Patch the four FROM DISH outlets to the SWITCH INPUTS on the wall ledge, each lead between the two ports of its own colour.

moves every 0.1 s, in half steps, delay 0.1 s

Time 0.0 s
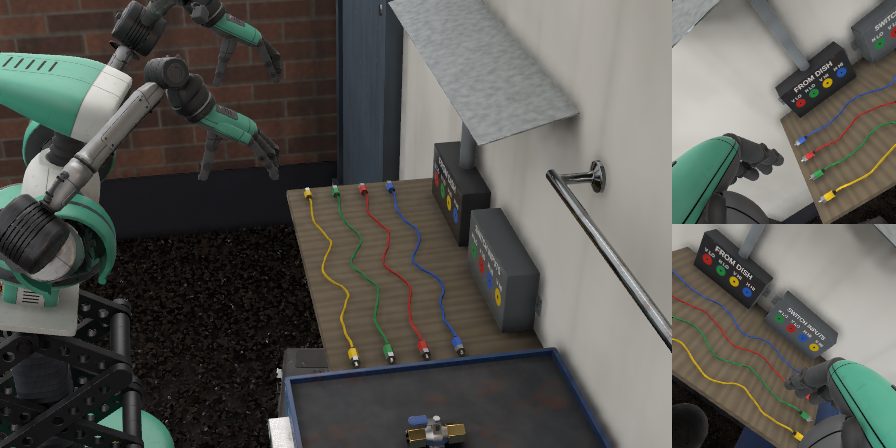C532 R458703623500600499598500519096t515488623i521606624m504606625r487607622l472604602e384700566 L455698710500600500402500482096t515512623i521394624m504394625r487393622l472396602e392693769

hold
Lm500502500
Li498500500m500519499r500511501l500502501
Li496500500m500544485r500542494l502524507
Li495500500m502555462r502563467l506554496
Lm502541456r503550448l507561468
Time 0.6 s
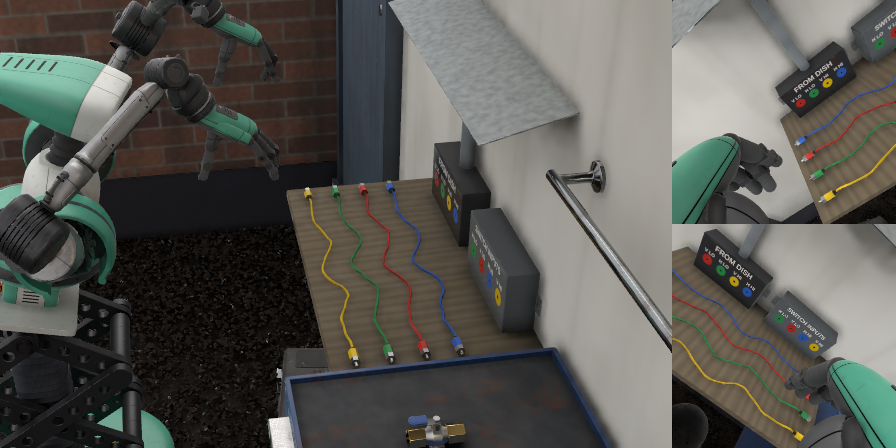C532 R458703623500600499598500519096t515488623i521606624m504606625r487607622l472604602e384700566 L455698710500600500402500482086t515512623i518395624m504428617r487423620l473411608e392693769

Li498500500m502517469r502523457l505538455
Ll501511465
Lm500501494l500500486
Lm500500496r500500498l501500497
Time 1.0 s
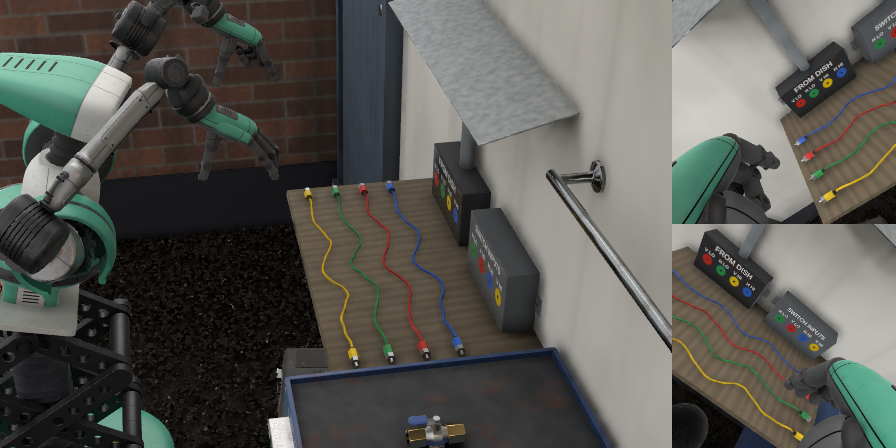C532 R458703623500600499598500519096t515488623i521606624m504606625r487607622l472604602e384700566 L455698710500600500402500482072t515512623i515395624m506456578r490461571l478462564e392693769

Rm500498500 Lr500500498l501500498
Ri498500500m500481499r500489501l500498501 Lr500500498
Ri496500500m500456485r500458494l502476507 Lr500500498
Ri495500500m502445462r502437467l506446496 Ll500500499
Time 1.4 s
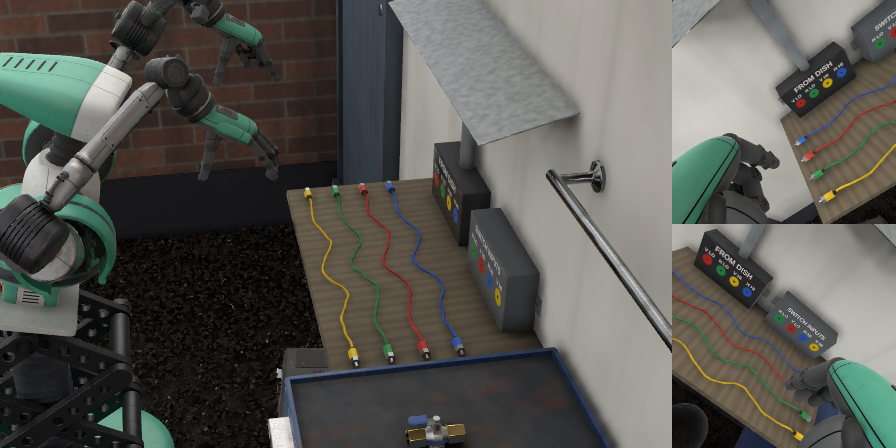C532 R458703623500600499598500519096t515488623i520606624m504594625r487599622l472602603e384700566 L455698710500600500402500482072t515512623i515394624m506456575r490461568l479462561e392693769

Rm502459456r503450448l507439468 Lr500500499
Ri498500500m502483469l505462455 Lr500499499l500499499
Rl501489465
Rm500499494l500500486 Lr500499499
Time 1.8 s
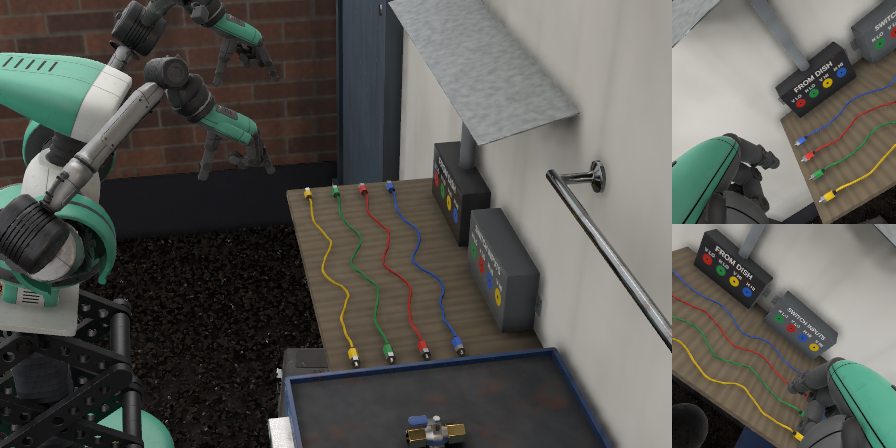C532 R458703623500600499598500519071t515488623i516605624m506544579r490540572l479537570e384700566 L455698710500600500402500482072t515512623i515394624m506456575r490460567l479461560e392693769

Rm500500496r500500495l501500495
Rl501501496
R500500502504500500500r500501497l500501497
R502500502510502499500
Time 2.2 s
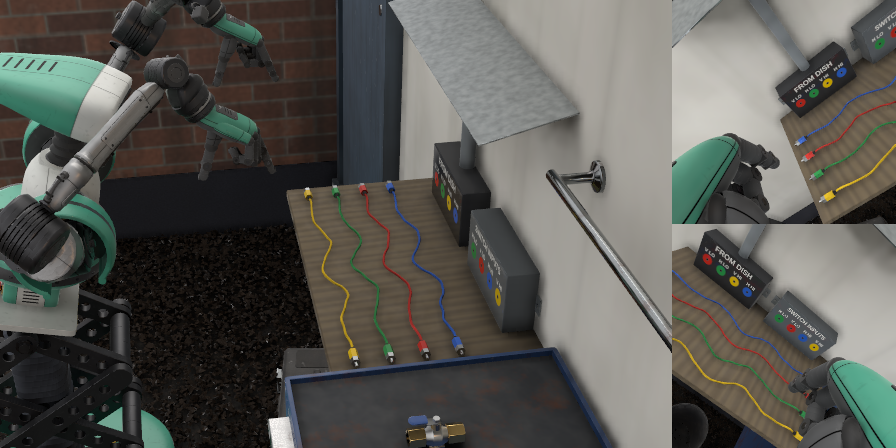C532 R458703623500600499598500519072t515488623i515605624m506544575r490540567l479539560e384700566 L455698710500600500402500482072t515512623i515394624m506456575r490460566l479461560e392693769

R502500504516502499500e492508492
R504498506524504499500
R505496510530506498500e485516487 L498498500
R507494512538506498500e483522483
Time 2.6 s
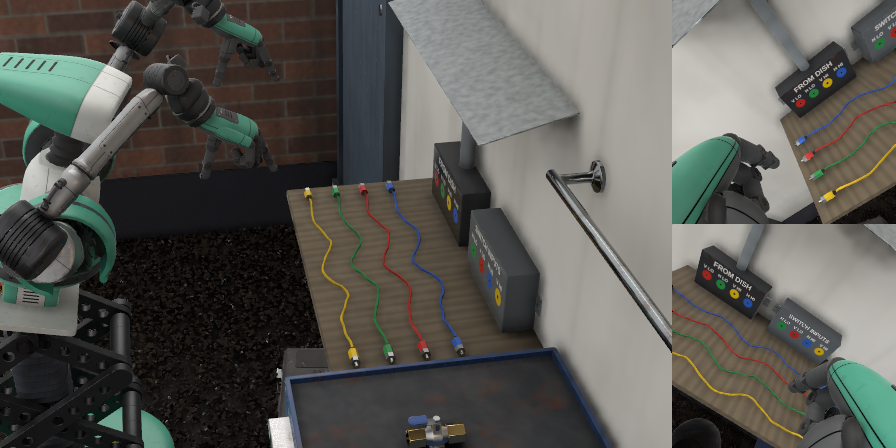C532 R458703625501599512599497517072t515488623i515605624m506544575r490541566l479539560e383701564 L455698710500600500402500482072t515512623i515394624m506456575r490460566l479461560e392693769

R509490516546506497500e481526481
R509486518554508499500e483532479
R509480520562508500500e485538477
R509472520568508502500e487542475
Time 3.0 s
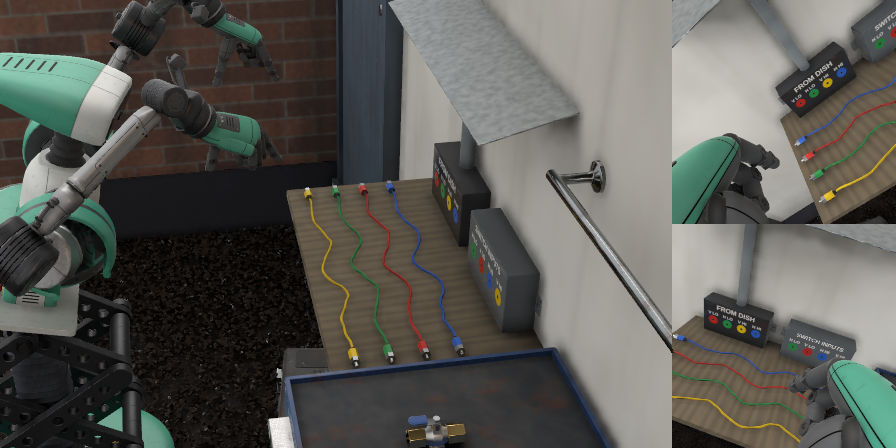C532 R460701629504590543599491510072t515488623i515606624m506544575r490541566l479539560e380706561 L455698710500600500402500482072t515512623i515394624m506456575r490460566l479461560e392693769

R509464520576508506500e491548474
R509456518583506509500e495552476
R509448516589504513500e499554478
R511438509593502517500e503556478
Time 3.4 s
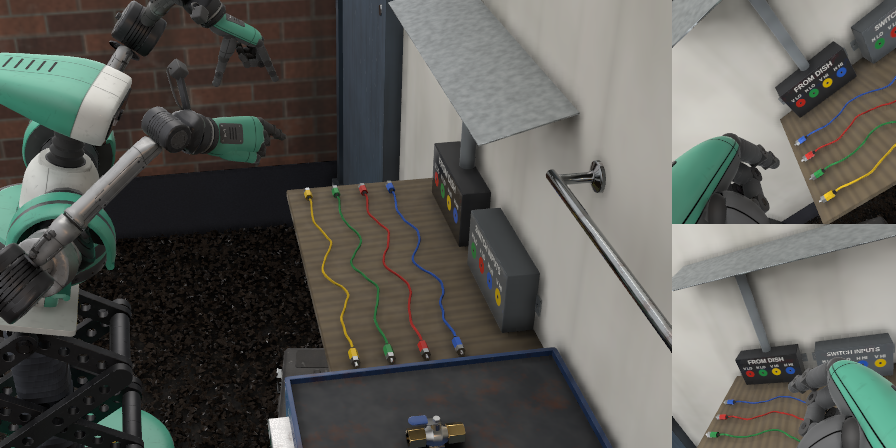C532 R462692634503555583600493501072t515488623i515606624m506544575r490541566l479539560e378715556 L455698710500600500402500482072t515512623i515394624m506456575r490460566l479461560e392693769

R512432501597502520500e509558479
R516432495602498526500e517560483
R521434487606494532500e523556489
R529440480606490538500e534556492
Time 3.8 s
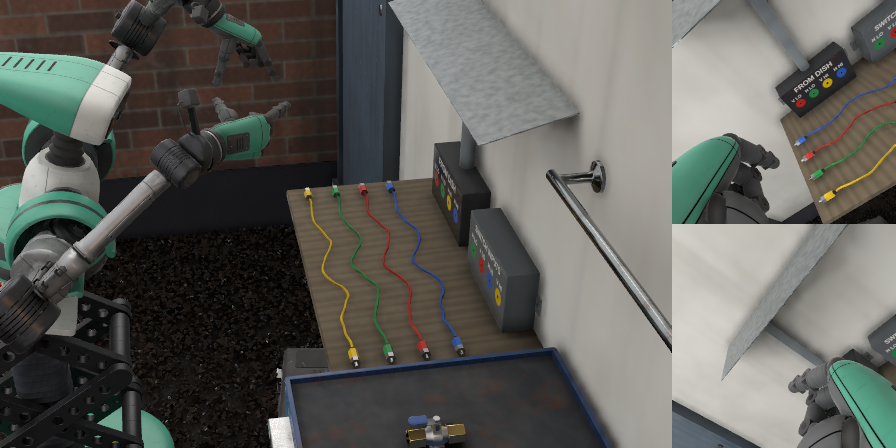C532 R465676635499491600600509501072t515488623i515606624m506544575r490541566l479539560e379727552 L455698710500600500402500482072t515512623i515394624m506456575r490460566l479461560e392693769

R535448478607488542500e538554494
R541462480605484548500e546544499
R551480483601482554500e548534503
R560500491596480559500e554524507
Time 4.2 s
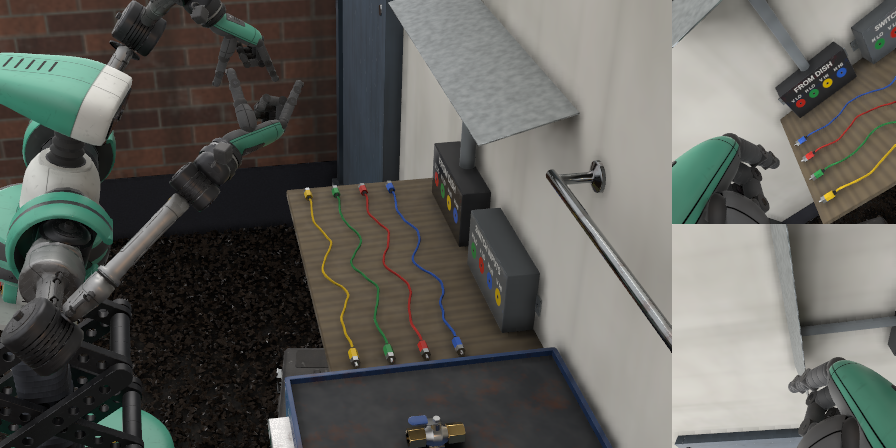C532 R472664629504427568592529526072t515488623i515606624m506544575r490541566l479539560e387737551 L455698710500600500402500482072t515512623i515394624m506456575r490460566l479461560e392693769

R564522504592480563500e557520513
R565542518586482565500e559510515 Le496498500
R560560527582484571500e557500519
R548570525587488577500e547486517 Le498500500
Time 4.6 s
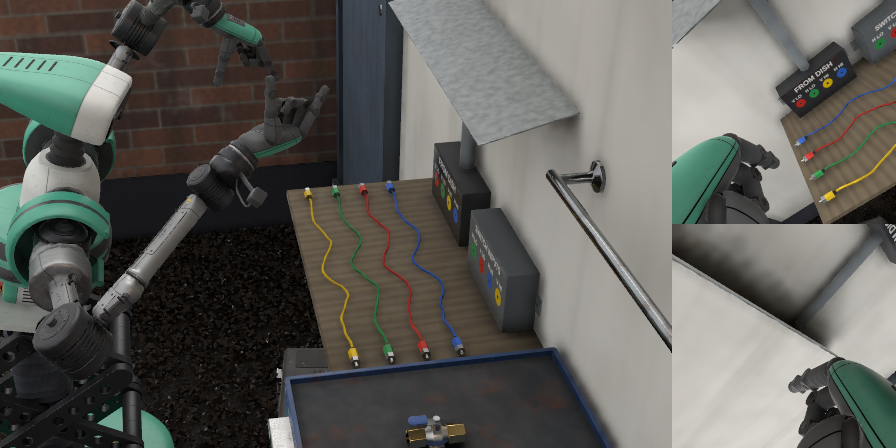C532 R485668628533408520572538557072t515488623i515606624m506544575r490541566l479539560e398741553 L455698710500600500402500482072t515512623i515394624m506456575r490460566l479461560e392693769

R531578514589492579500e537480514
R506574492586502571500e517480509 Le498500500
R489580479586508571500e508480508
R478588473586514569500e504478508
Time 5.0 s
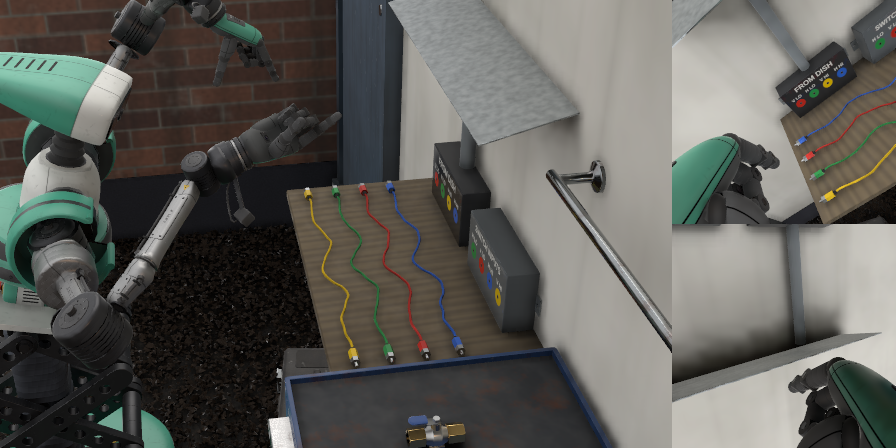C532 R492684628575440472551526582072t515488623i515606624m506544575r490541566l479539560e405738556 L455698710500600500402500482072t515512623i515394624m506456575r490460566l479461560e392693769

R478594473584520567500e506476508
R483598477584526565500e515474511
R487592483580532562500e523472517 Le506506500
R491582490575534556500e529472520
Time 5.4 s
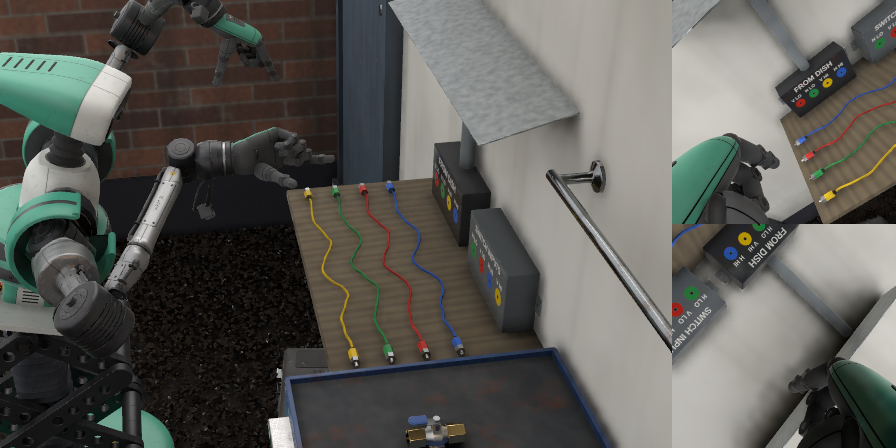C532 R489706622583504444556500583072t515488623i515606624m506544575r490541566l479539560e406734557 L455698710500600500402500482072t515512623i515394624m506456575r490460566l479461560e391693769

R492572496569538550500e531472522
R490560501563538544500e529474522
R486552503554540541500e527474522
R484542507548540535500e523474521
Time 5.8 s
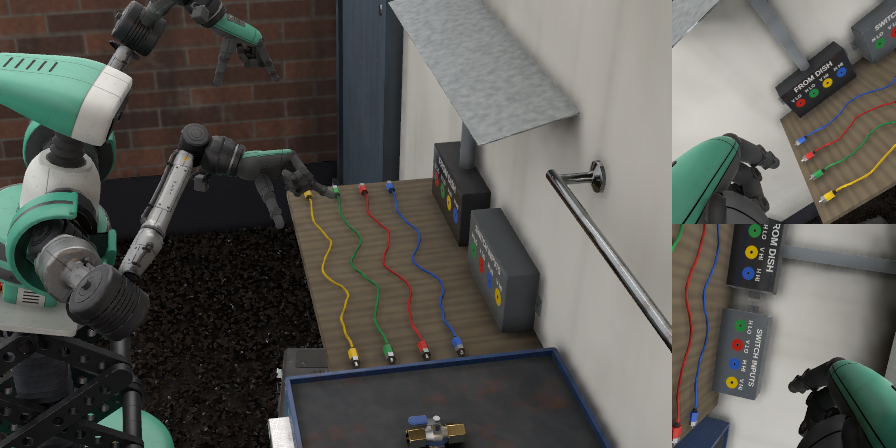C532 R486722621558556441576487563072t515488623i515606624m506544575r490541566l479539560e412729561 L455698710500600500402500482072t515512623i515394624m506456575r490460566l479461560e392693769

R482536509542538532500e521476521
R480528509534536528500e519480519
R480522507527534524500e517484517
R482516507523530519500e515486517
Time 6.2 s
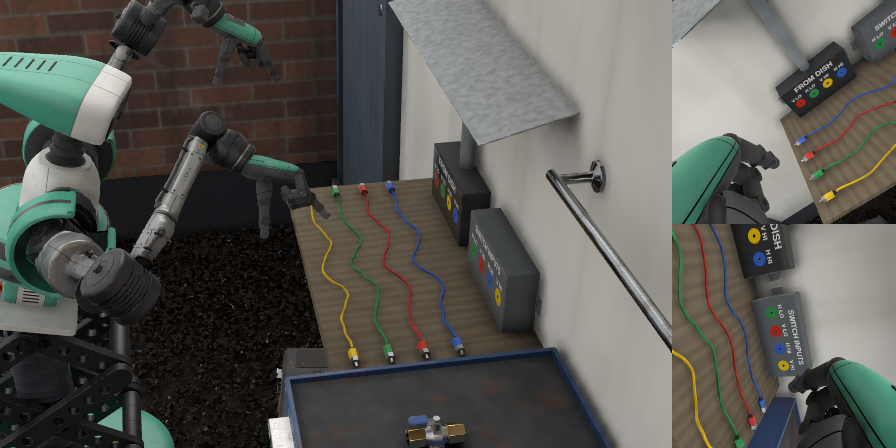C532 R482730623529581449592492539072t515488623i515606624m506544575r490541566l479539560e416724565 L455698710500600500402500482072t515512623i515394624m506456575r490460566l479461560e392693769

R484512507517526515500e511486513
R486508505513520513500
R488506503509516510500
R492502502506510506500
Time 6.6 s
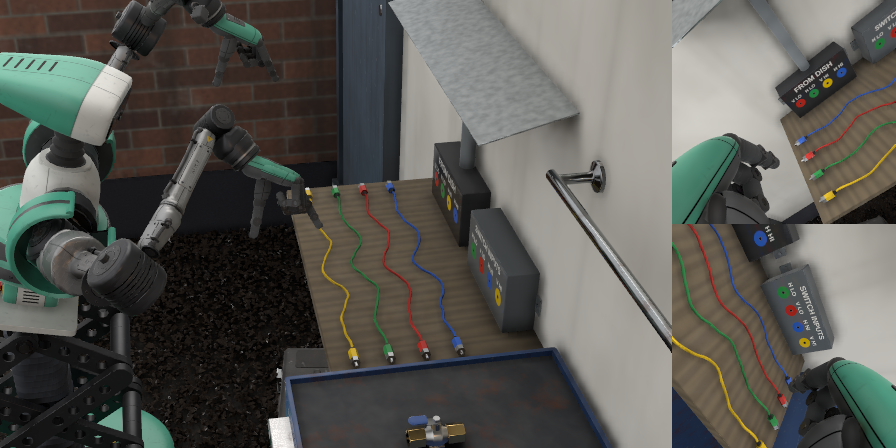C532 R478733625512589456598498522072t515488623i515606624m506544575r490541566l479539560e418721568 L455698710500600500402500482072t515512623i515394624m506456575r490460566l479461560e392693769

R496500502504506504500
hold
R500500500
hold
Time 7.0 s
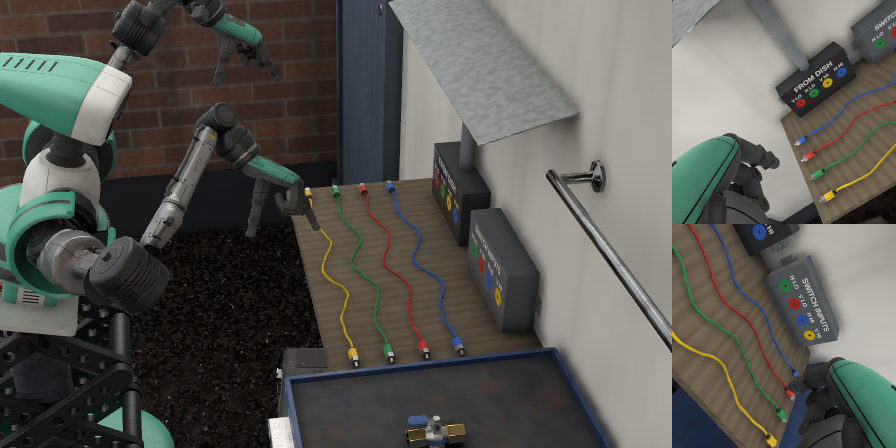C532 R477733625508590458598500518072t515488623i515606624m506544575r490541566l479539560e419721569 L455698710500600500402500482072t515512623i515394624m506456575r490460566l479461560e392693769

hold
B501498500
B505490499
B511477498
B518463497
B523452496
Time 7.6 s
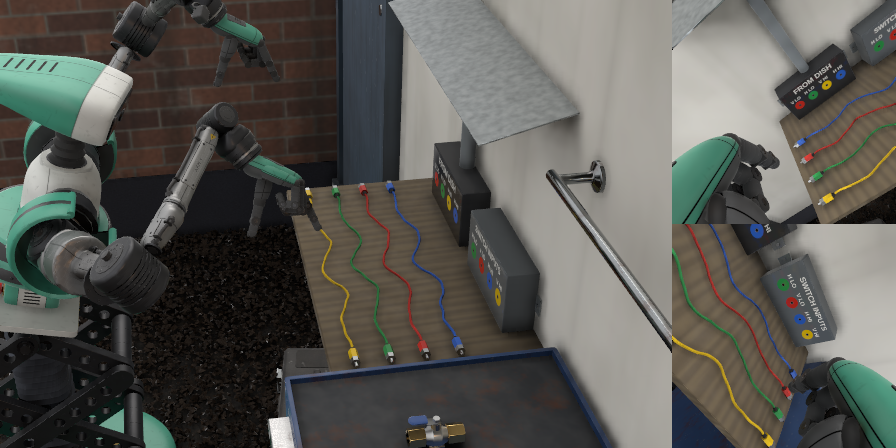C532 R479732623508590457598500518072t515488623i515606624m506544575r490541566l479539560e421721565 L456698708501600499402501482072t515512623i515394624m506456575r490460566l479461560e395693766

B527445496
B528442496
B528443496
B525447496
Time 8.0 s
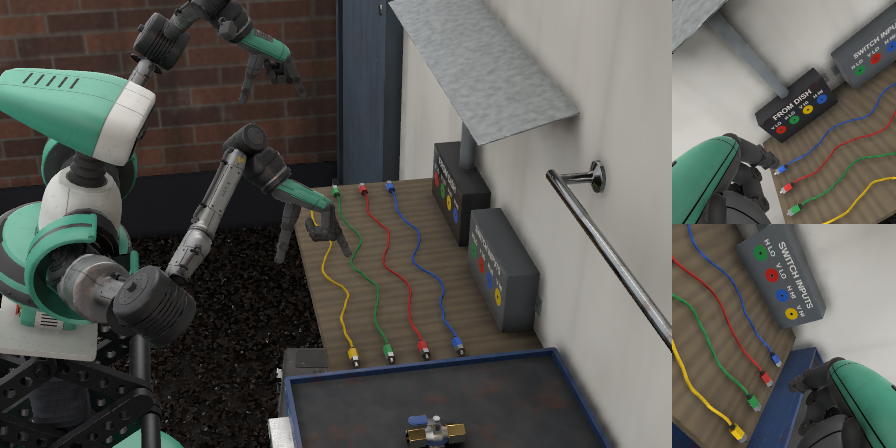C532 R493733601507590457599500517072t515488623i515606624m506544575r490541566l479539560e434721546 L472698687500600500401500483072t515512623i515394624m506456575r490460566l479461560e410693746

B522455496
B516467497
B510481498
hold
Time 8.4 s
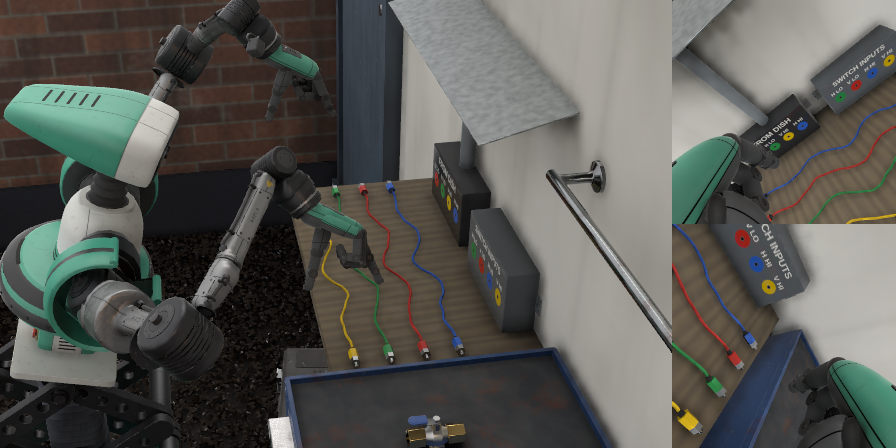C532 R505734582507590458599500516072t515488623i515606624m506544575r490541566l479539560e445721529 L485698668500600500401500484072t515512623i515394624m506456575r490460566l479461560e423693729

hold
hold
hold
hold
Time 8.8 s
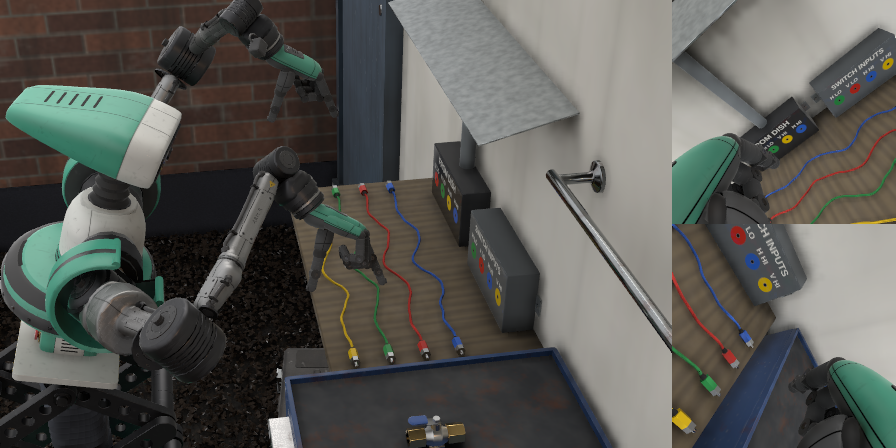C532 R505733583507590457599500516072t515488623i515606624m506544575r490541566l479539560e446721527 L485698668500600500401500484072t515512623i515394624m506456575r490460566l479461560e424693728

hold
hold
hold
hold
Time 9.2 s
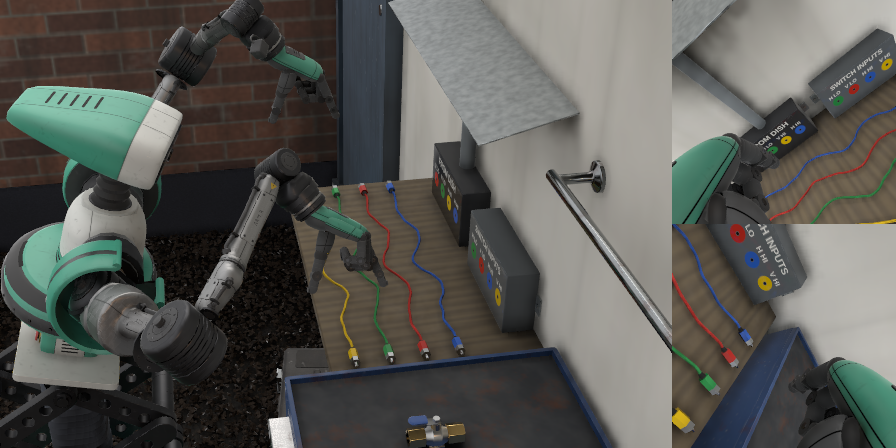C532 R505733582507590457599500516072t515488623i515606624m506544575r490541566l479539560e446721527 L485698667500600500401500484072t515512623i515394624m506456575r490460566l479461560e424693728

hold
R508502500t500502501i500498501 L505518510502500500500t500498501i500502501
R516504503498500500500t500507501i500493501 L507538524504500500500t500493502i500507502
R526508507496500498500t500512501i500488501 L514560541508500502500t500488501i500512501
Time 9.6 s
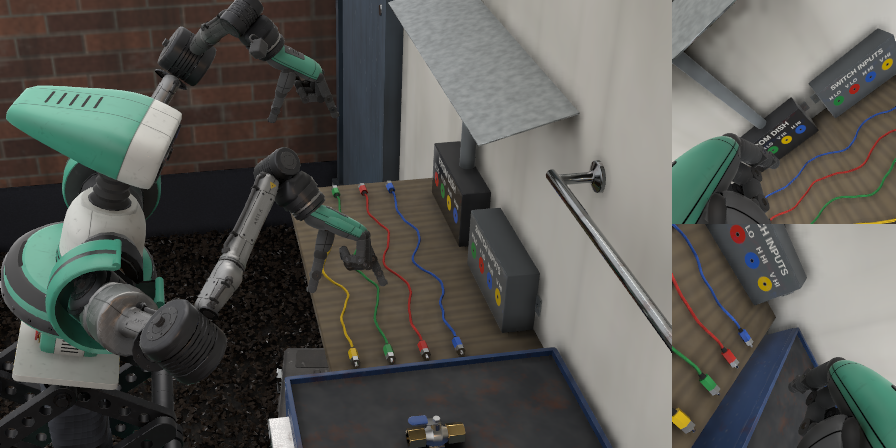C532 R506733582507590457599500516071t515488623i515605624m506544575r490541566l479539560e446721527 L485699668500600500401500484071t515512623i515395624m506456575r490460566l479461560e424694728

R533510508494500498500t500514501i500488500 L521572553512500501500t500487501i500512501
R543516508492500498500 L534588570518500503500i499508498e497538544
R550520507490500497500i500492490 L545598584522500503500i499509490e494540542
R557524509488500497500t500501497i500489482 L551598593528500504500i500511483
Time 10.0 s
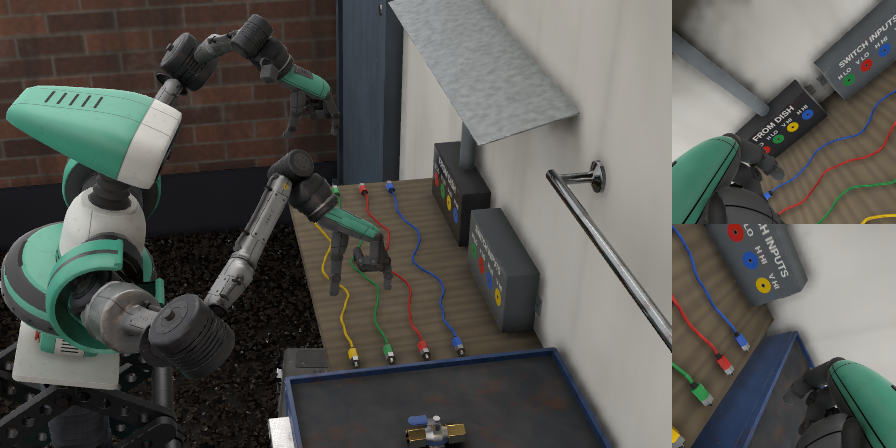C532 R512735583507588454599500516048t515504626i516590625m506544575r490541566l479539560e449721530 L490713678500600508401501484050t515498626i515410626m506456575r490460566l479461560e424700736

R557526509486500495500t500504493i501490484 L558596597534500504500t500500497i501510484
R559526511484500495500t500510485i501490491 L564586597536500504500t500495493i502509491
R559530509484500495500t500510484i501489498e526494531 L568582596538500504500t500490486i501510498
R561534511484500495500t501510488i501489500 L570576596540500504500t500489484i501510500
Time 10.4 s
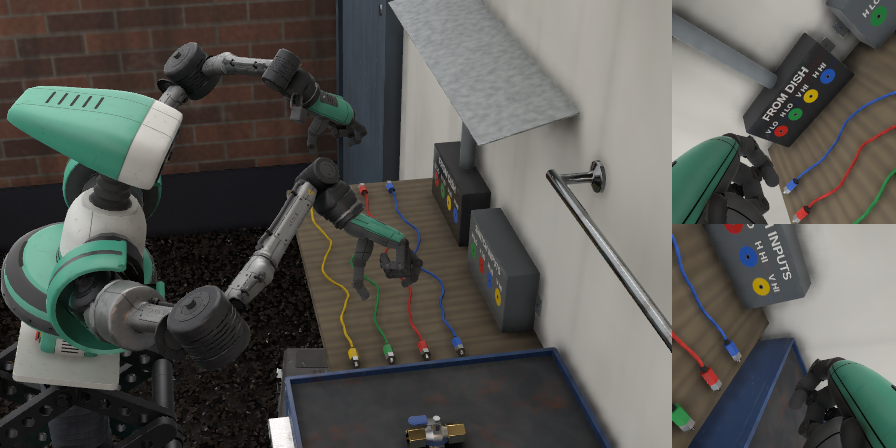C532 R524740584509583446599499515035t516510618i516576608m506544575r490541566l479539560e455721535 L501732698497596529401501485039t515494623i516424608m506456575r490460566l479461560e424708742

R563538510482498493500t501510495i500495500 L573574594542500504500t501490488i501505500e524516493
R569548512482498495500t501510498i500497500 L579574592544500505500t501491494i500504500
R573552512482500495500t500505499i500497499r500500499 L581572588544500503500t501491498i500502500
R573556512484500495500t500509497i502487494m500500497r500500497l500500498 L576568574538500504500i501503499l500500499
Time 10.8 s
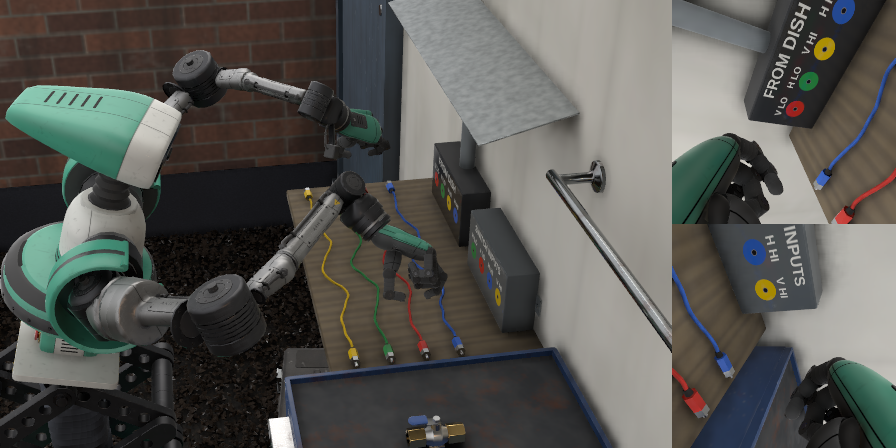C532 R537748586512576436599498516017t517523606i517567608m506544575r490541566l479539560e461721543 L515746718493584555401502485021t516481607i517433608m506456575r490460566l479461560e429713742

R569556512488500495500t500499500i500499500m500500499r500499500l501500500 L563560556530500502500t501490497i503513494m500500498r500500498l500500498
R557546509492498496500t501502501m500500501r500500501l500500501 L546544533520500501500t501499500i500501500m500500499r500500499l501500500
R542536506t501500501i499506503m500500502e518510529 L529532516t501499500i499497501m500500501
R522518503 L514516503504500498500i498493503m500500501r500500501l500500501
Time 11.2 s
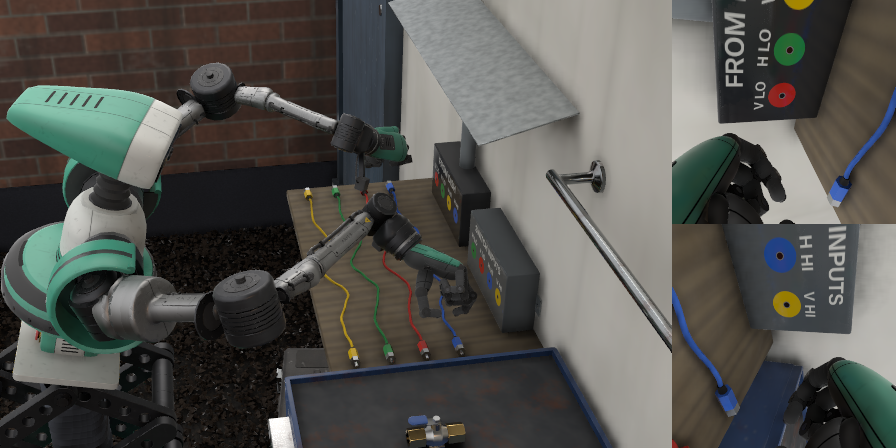C532 R551758588513569429599498515011t517527606i518563607m506544573r490540566l479539559e468725552 L528759731490570571401502485007t517471605i519441605m506456573r490460565l479461559e436718738

L504504502
hold
R498498500500500498500t500500501
R500500500
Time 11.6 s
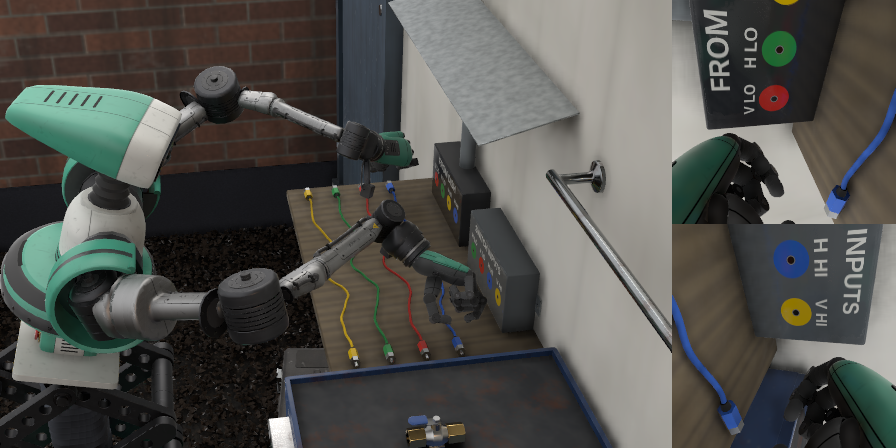C532 R553761588513569429599498516011t517528606i518565608m506544574r490540566l478539560e468725554 L530761732491569572401503485012t518472606i517434608m506456574r490460566l478461560e438719737

hold
hold
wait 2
R498496500 L498498498
hold
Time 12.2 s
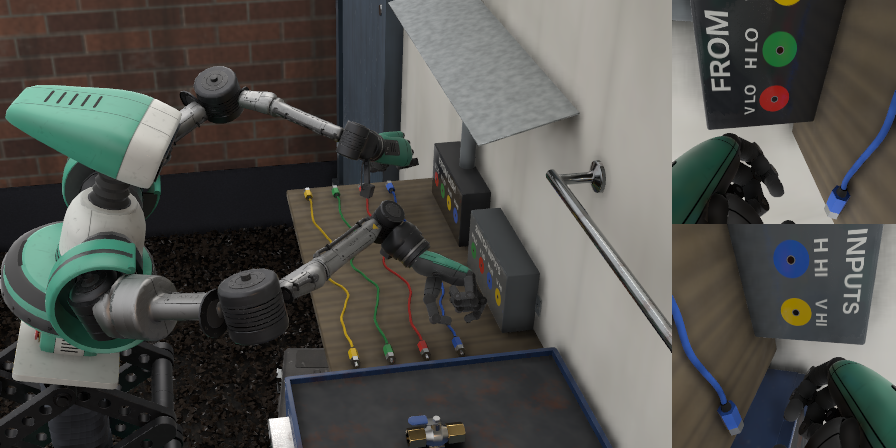C532 R554761588514569429599497516011t517528607i518565608m506544574r490540566l478539560e469725554 L530761731491569572401503485012t518472606i517434608m506456574r490460566l478461560e438719737

hold
L500498500
hold
hold
R500514504 L498514502
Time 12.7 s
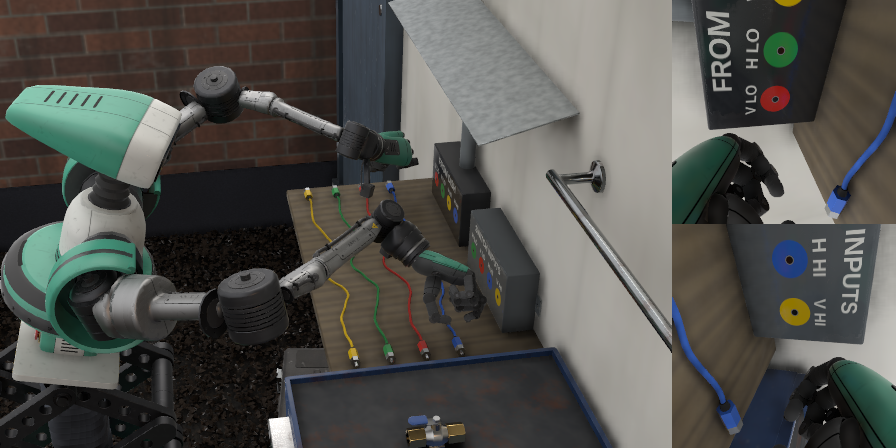C532 R553761588514569429599497516011t517528607i518565608m506544574r490540566l478539560e468725554 L530760731491569572401503485012t518472606i517434608m506456574r490460566l478461560e438719737

R501528510 L498532504
R501544512 L498548506500502500500e500512506
R500548508 L498550506
R498548504 L498546502
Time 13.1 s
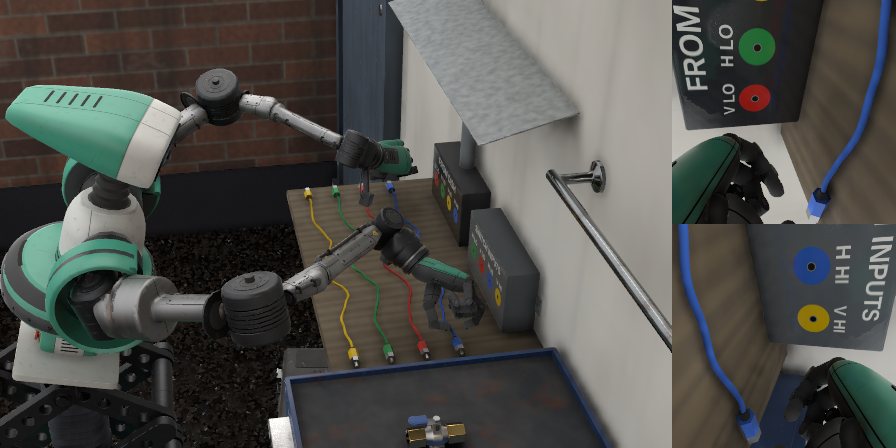C532 R554767590514569429599497516011t517528607i518565608m506544574r490540566l478539560e469727555 L530767732491569572401503485012t518472606i517434608m506456574r490460566l478461560e438721737

R498542500 L498540500
R498528500502498500500 L500528500
R498516500 L498518500
R500506500
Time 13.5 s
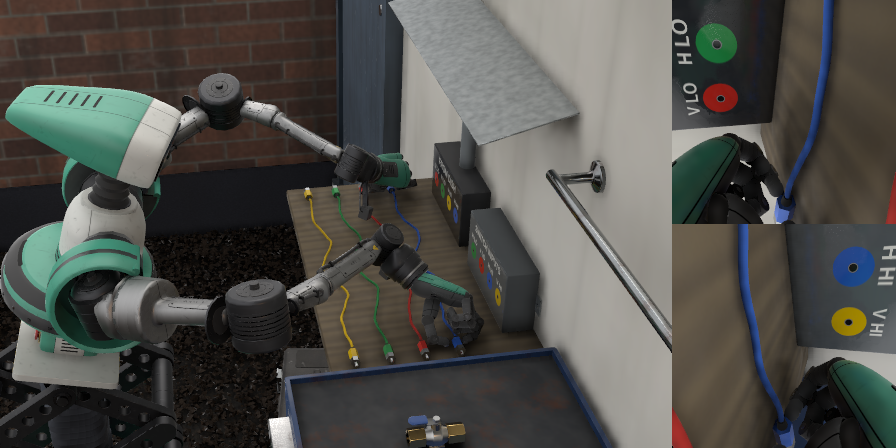C532 R554774590514569429599497517011t517528607i518565608m506544574r490540566l478539560e470730555 L530775732491569572401503485012t518472606i517434608m506456574r490460566l478461560e439723738

L498500500
Lt500500501
Rt501500500
hold
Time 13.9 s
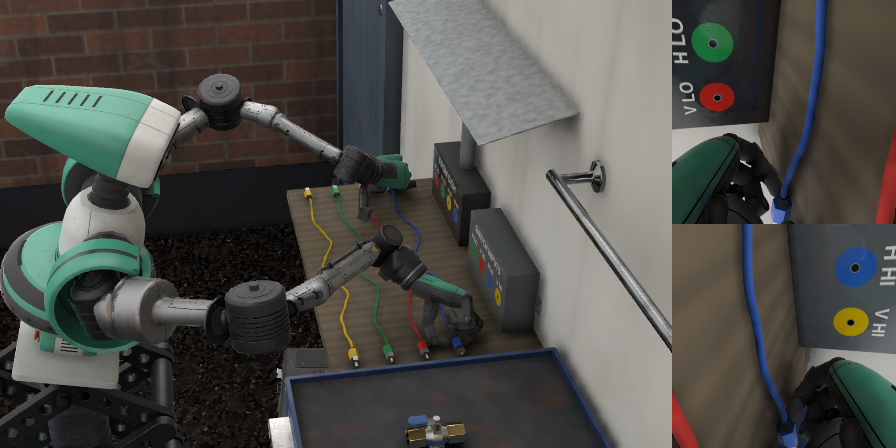C532 R554775590514569429599497517011t517528606i518565608m506544574r490540566l478539560e470731554 L530775732492569572401503486011t517472606i517434608m506456574r490460566l478461560e439724738

Rt501505500i501495500 Lt500495500i501505500
L502502500
R500502500i500495500 Li500505500
Ri500495500 L500502500i500505500
Rt501501498i500496498m500500499r500500499l501500499 Lt500500499i500503498
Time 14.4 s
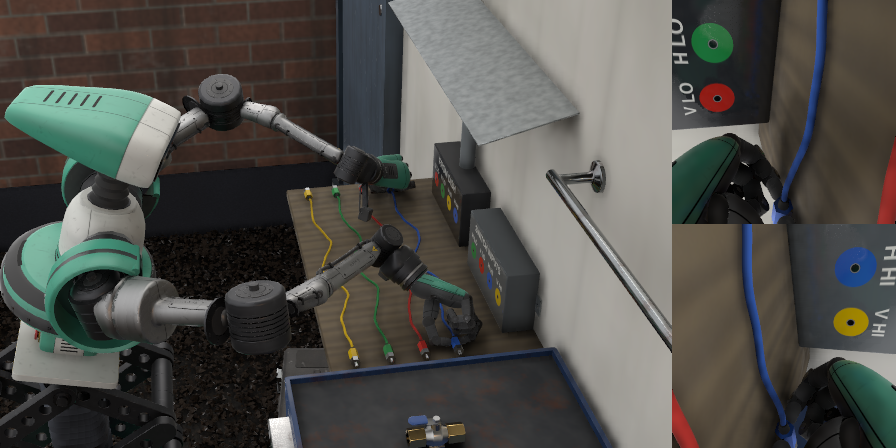C532 R554775590514569429599497517005t517532607i518561608m506544574r490540566l478539560e470731554 L530775732492569572401503485005t517468606i518438608m506457574r490460566l478461560e439724738

Rt501506497i501493496m500500497r500500497l501500497 Lt501496497i501507496m500500497r500500497l501500498
Rt501510495i502490494 Lt501491495i502510494
Rm500500497r500500497l501500497 Lm500500497r500500497l501500497
Rt502511495i502489495m500500497r500500497l501500497 Lt502489496i502511495m500500497r500500497l501500497
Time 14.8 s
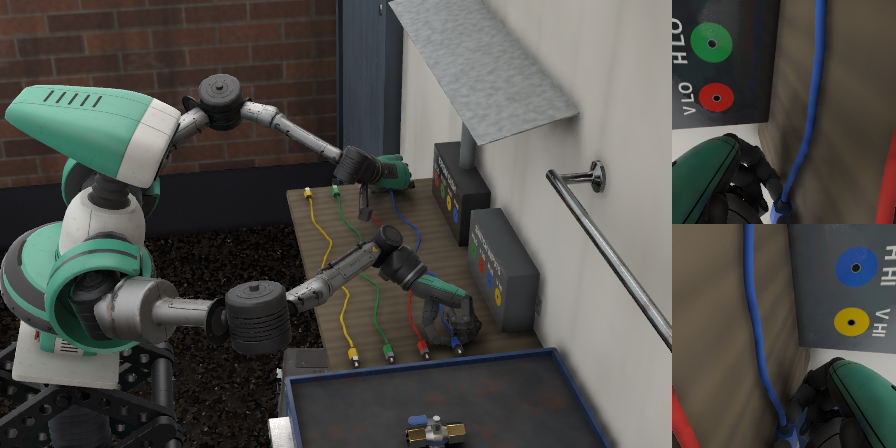C532 R554775590514569429599497517004t517533606i518560607m506544572r490540564l479539557e470731554 L530775732492569572401503485004t517467605i518440607m506456571r490460564l479461558e439724738

Rm500500497 Lm500500497r500500497
Rm500500497r500500497l500500498 Lm500500497r500500497l500500498
Rm500500497r500500497l500500498 Lm500500497r500500497l500500498
hold
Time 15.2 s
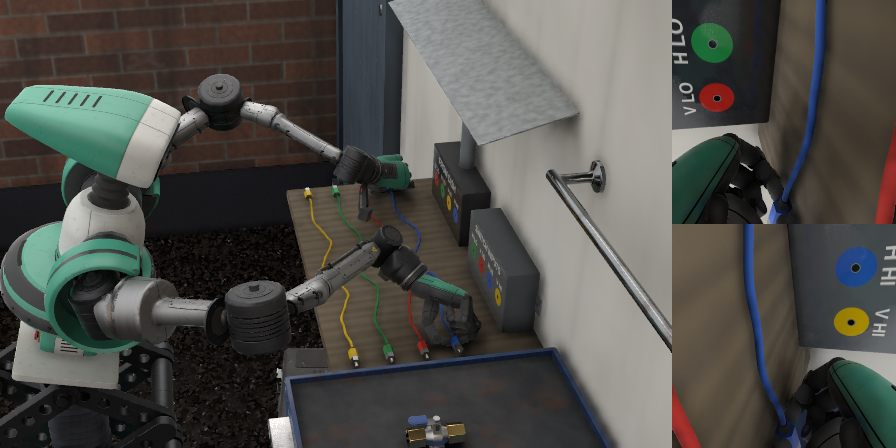C532 R554775590514569429599497517003t517533606i518560607m506544568r491540560l479539554e470731554 L530775732492569572401503486003t517467606i518440607m506456568r490460560l479461555e439724738

Rm500500497r499501497l500501498 Lm500500497r500499497l500499498
R500498500 L500498500
R500488500 L500488500
R500472502m500501498r500501499l500501499 L502472496500502500500m500499498r500499499l500499499
R500450506500490500500t500507497i501492496e494476496 L503450486500510500500t500493497i501507497
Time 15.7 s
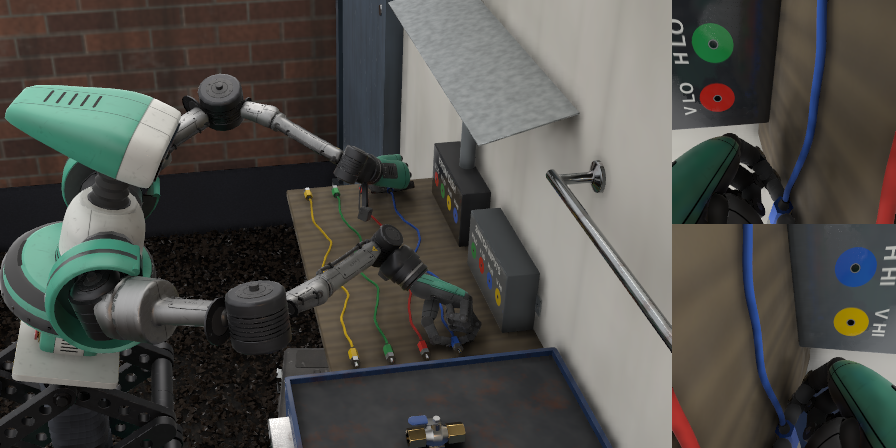C532 R554774590514569429599497517003t518533606i518559607m506544564r490541557l479540552e470731554 L530775732491569572401503486003t518467606i518441607m506456564r490459557l479460552e439724738

R499434514500478502500t499504498i501495498r500501499l500501499e487470487 L504436472500520500500t499496498i501504499r500499499l500499499e486470501
R495432524500462502500r500501499l500501499e478472469 L507432452500538502500m500499499r499499499l500499499
R496438532500448502500 L512436435498552502500i501505498
R498452536500442504500t500505497i501494497r500501499 L516450427498558502500t500495497r499498499
